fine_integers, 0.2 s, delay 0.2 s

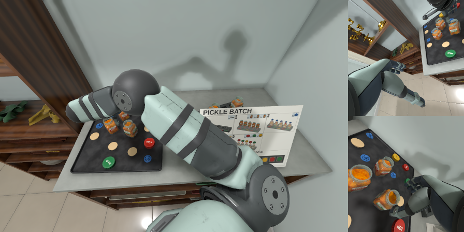R 594 -118 150, -1 0 -100, 53 -84 0, 66, tips 13 0 105, 18 79 106, 4 78 105, -11 79 102. L 380 230 321, 0 0 -100, -100 0 0, 81, tips 13 10 103, 18 -89 104, 3 -89 105, -11 -90 102. Base. Head -39 49. Camera 115 -47 639, 51 -41 -75, -63 -78 0
59369,-11832,14951,-30154,-8742,146,6639,1294,-46,10477,1778,7856,10551,354,7849,10514,-1088,7914,10234,37957,22993,32072,22188,-22225,23,8060,1261,1030,10331,1774,-8900,10427,337,-8949,10526,-1055,-9013,10209,0,0,0,-6756,8489

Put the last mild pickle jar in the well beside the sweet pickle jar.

59612,-12167,14037,-30196,-8610,164,7024,1294,-346,10477,1778,8156,10551,354,8149,10514,-1088,8214,10234,37956,22969,32076,22191,-22231,-1,8060,1262,1029,10332,1773,-8900,10427,337,-8949,10526,-1055,-9013,10209,-8,-9,-1,-6744,8487
